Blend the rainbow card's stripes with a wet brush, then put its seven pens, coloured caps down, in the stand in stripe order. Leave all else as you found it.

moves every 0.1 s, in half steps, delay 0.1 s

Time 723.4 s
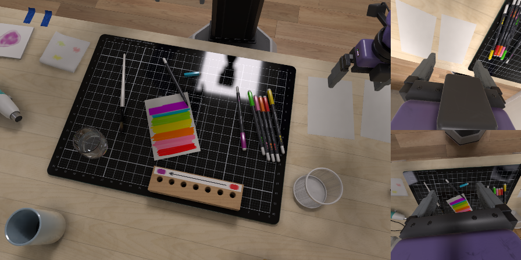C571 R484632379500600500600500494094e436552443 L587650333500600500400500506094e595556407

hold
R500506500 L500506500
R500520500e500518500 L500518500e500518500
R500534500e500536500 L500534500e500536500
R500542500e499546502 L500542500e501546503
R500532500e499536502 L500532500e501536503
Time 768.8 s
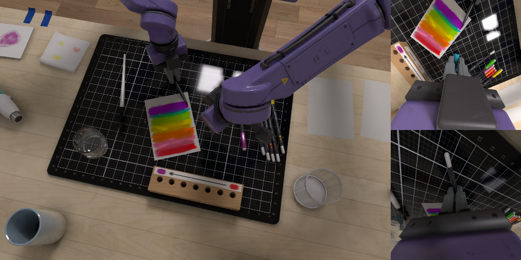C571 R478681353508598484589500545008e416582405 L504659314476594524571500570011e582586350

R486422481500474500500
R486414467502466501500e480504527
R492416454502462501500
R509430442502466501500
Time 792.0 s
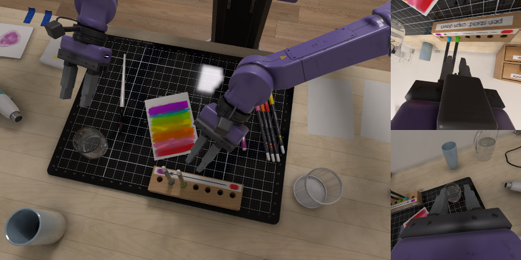C571 R428644315471553420406500535039e417570425 L498654286453567442581506441019e602598347

L578514555540474500500
L583518552540474500503
L586520548540474500500
L587520546542474501494e559504524
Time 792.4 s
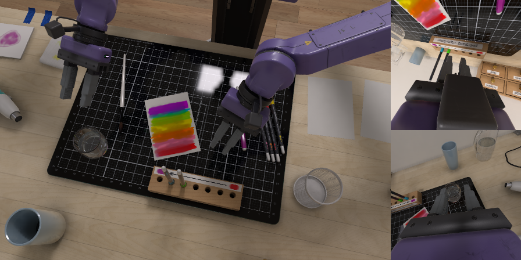C571 R428644315471553420406500535039e416570425 L512657296460579453589520458022e613595351

L585520545542474501500e559510524
L585522545543474499495
L586522544542474498500
L586522544540474500500
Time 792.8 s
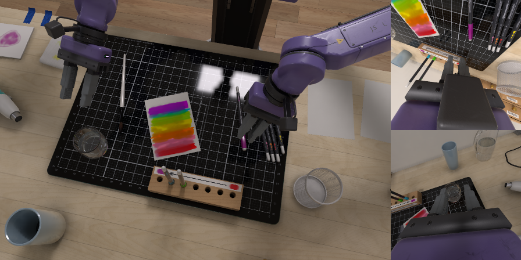C571 R428644315471553420406500535039e416570425 L528660304466588468593529479016e623596356

L585522545540474500500
L585528545540476500500
L577536540539476499500
L565550535536478499500
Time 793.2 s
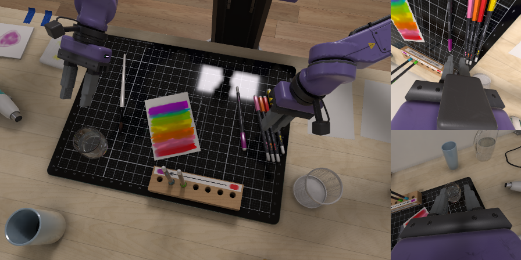C571 R428644315471553420406500535039e416570425 L543664312469594485595532501016e633599362

L544558524526484500500
L526558515e513530501
L511540505
hold
